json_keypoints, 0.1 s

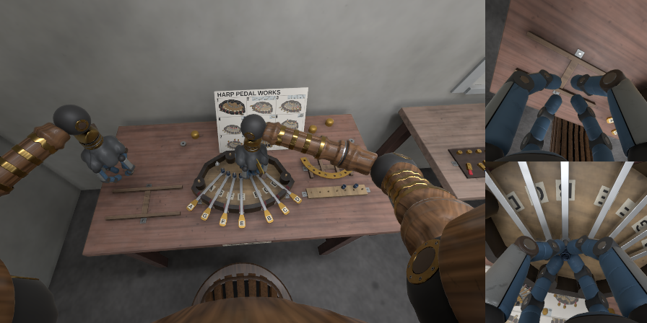R 566 -72 109, 0 0 -100, 48 87 0, 13, tips 0 -16 179, 15 0 178, 0 16 179, -19 0 177. L 552 423 197, 0 0 -100, 96 -29 0, 27, tips 0 23 179, 23 0 179, 0 -23 178, -24 0 179. Base. Head -4 58. Camera 105 -3 934, 52 -4 -85, -8 -100 0
{"right": {"points": [565.3, -72.6, 228.8, 557.8, -86.6, 108.7, 573.6, -58.0, 108.9], "thumb": [0.0, -16.1, 178.8], "index": [15.4, 0.1, 178.0], "middle": [0.0, 16.1, 179.0], "ring": [-19.0, -0.4, 176.5]}, "left": {"points": [552.0, 422.7, 317.1, 574.5, 415.9, 197.1, 529.5, 429.6, 197.1], "thumb": [0.0, 23.5, 178.6], "index": [23.3, 0.0, 178.8], "middle": [0.1, -23.2, 178.4], "ring": [-23.8, 0.4, 178.7]}, "base": [0.0, 0.0, 0.000], "head": [-0.076, 1.013]}

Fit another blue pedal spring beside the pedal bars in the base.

{"right": {"points": [565.1, -73.0, 214.2, 560.6, -81.4, 94.2, 570.3, -63.9, 94.3], "thumb": [0.0, -11.8, 176.5], "index": [13.2, -0.3, 176.9], "middle": [1.1, 10.5, 176.3], "ring": [-17.9, -0.7, 175.9]}, "left": {"points": [552.1, 422.8, 317.0, 574.8, 415.9, 196.9, 529.4, 429.8, 197.0], "thumb": [0.0, 22.9, 178.1], "index": [22.9, -0.3, 178.2], "middle": [0.0, -23.5, 178.6], "ring": [-23.3, 0.3, 178.8]}}
